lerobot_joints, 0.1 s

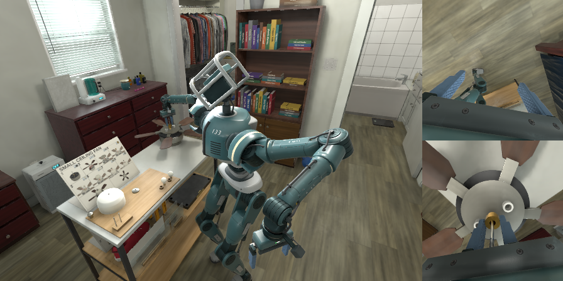R joints 91 119 -97 68 -88 85 -146, 87 -756 164, -1 0 -100, 100 8 -1, 29. L joints 46 129 -62 120 109 -70 75, 210 528 231, 1 -1 -100, 99 -16 1, 110. Torso joints 429. Base. Camera 559 822 906, -41 -77 -49, -87 49 -4
{"right_j1.pos": 90.6, "right_j2.pos": 118.9, "right_j3.pos": -96.6, "right_j4.pos": 67.6, "right_j5.pos": -88.4, "right_j6.pos": 84.6, "right_j7.pos": -145.9, "right_grip.pos": 26, "left_j1.pos": 46.0, "left_j2.pos": 128.5, "left_j3.pos": -62.4, "left_j4.pos": 119.6, "left_j5.pos": 109.3, "left_j6.pos": -69.6, "left_j7.pos": 74.8, "left_grip.pos": 100, "t1.pos": 429.3, "forward.pos": 0.0, "left.pos": 0.0, "turn_left.pos": 0.0}

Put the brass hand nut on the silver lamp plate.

{"right_j1.pos": 90.8, "right_j2.pos": 118.9, "right_j3.pos": -97.5, "right_j4.pos": 67.7, "right_j5.pos": -88.2, "right_j6.pos": 83.8, "right_j7.pos": -145.8, "right_grip.pos": 0, "left_j1.pos": 46.0, "left_j2.pos": 128.5, "left_j3.pos": -62.4, "left_j4.pos": 119.6, "left_j5.pos": 109.3, "left_j6.pos": -69.5, "left_j7.pos": 74.8, "left_grip.pos": 100, "t1.pos": 429.3, "forward.pos": 0.0, "left.pos": 0.0, "turn_left.pos": 0.0}
